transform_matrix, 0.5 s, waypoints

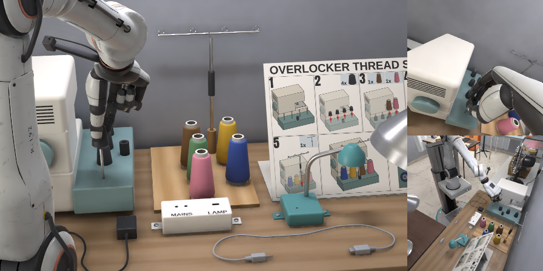R 586 102 178, -2 22 -97, 99 16 2, 18, tips 21 47 176, 34 85 178, 8 88 178, -14 61 79, -31 59 72. Base. Camera -580 -394 746, 88 21 -43, 23 -97 -1
matrix: -0.157 0.987 -0.018 0.586 0.962 0.157 0.225 0.102 0.225 0.018 -0.974 0.178; gripper: 0.018; thumb: 0.021 0.047 0.176; index: 0.034 0.085 0.178; middle: 0.008 0.088 0.178; ring: -0.014 0.061 0.079; little: -0.031 0.059 0.072
base: 0.000 0.000 0.000

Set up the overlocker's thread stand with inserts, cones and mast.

matrix: -0.157 0.988 -0.013 0.586 0.962 0.156 0.226 0.101 0.225 0.023 -0.974 0.158; gripper: 0.003; thumb: 0.021 0.058 0.173; index: 0.033 0.079 0.176; middle: 0.008 0.081 0.175; ring: -0.014 0.062 0.079; little: -0.030 0.059 0.072
